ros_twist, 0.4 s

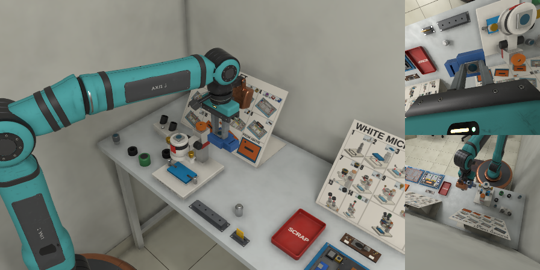R 616 -93 249, 0 0 -100, -6 100 0, 29. Base. Camera 28 -745 934, 49 61 -62, 77 -64 -3

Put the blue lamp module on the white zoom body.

twist: {linear: {x: -0.021, y: 0.026, z: 0.006}, angular: {x: 0.00, y: 0.00, z: -0.44}}
gripper: {position: 0.000}
cmd_vel: {linear: {x: 0.000, y: 0.000}, angular: {z: 0.000}}
